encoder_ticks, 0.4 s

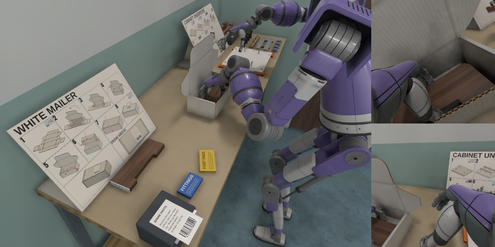R joints 19 71 -1 122 78 -46 41, 448 -243 971, 0 57 -82, 100 -1 0, 73, tips 15 3 124, 21 91 125, 4 91 125, -13 91 122. L joints 42 15 -46 116 -1 -89 48, 442 6 830, -1 -7 -100, -100 4 0, 58, tips 14 -10 125, 20 -83 125, 4 -84 125, -12 -84 122. Torso joints 444. Base. Camera 139 931 1455, 34 -70 -63, -90 -43 -1
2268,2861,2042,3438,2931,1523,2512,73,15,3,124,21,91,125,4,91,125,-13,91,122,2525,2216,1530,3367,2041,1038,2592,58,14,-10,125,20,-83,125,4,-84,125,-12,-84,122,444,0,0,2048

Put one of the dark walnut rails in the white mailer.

2268,2861,2042,3438,2931,1522,2513,73,15,3,124,21,91,125,4,91,125,-13,91,122,2516,2217,1527,3352,2033,1062,2595,43,14,-38,120,20,-68,123,4,-74,124,-12,-80,121,444,0,0,2048
